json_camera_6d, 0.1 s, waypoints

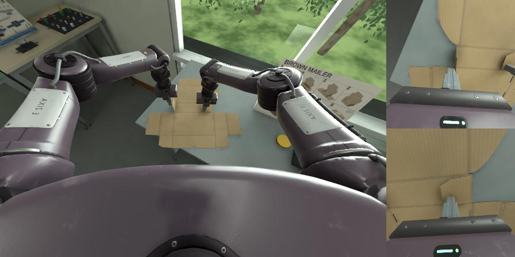R 70 -125 801, -5 45 89, 100 3 4, 0. L -134 -150 750, 4 45 89, 100 -1 -4, 0. Base. Head 0 63. Camera 681, 0 -45 -89
{"right": {"position": [0.070, -0.125, 0.801], "rotation": [0.011, -0.895, 0.446, 0.999, 0.031, 0.038], "gripper": 0.000}, "left": {"position": [-0.134, -0.150, 0.750], "rotation": [0.010, -0.894, 0.447, 0.999, -0.010, -0.042], "gripper": 0.000}, "base": [0.000, 0.000, 0.000], "head": [0.001, 1.101]}

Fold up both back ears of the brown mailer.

{"right": {"position": [0.069, -0.122, 0.806], "rotation": [0.008, -0.891, 0.454, 0.998, 0.037, 0.057], "gripper": 0.000}, "left": {"position": [-0.086, -0.136, 0.778], "rotation": [0.007, -0.892, 0.452, 1.000, 0.006, -0.003], "gripper": 0.000}, "base": [0.000, 0.000, -0.001], "head": [0.002, 1.099]}
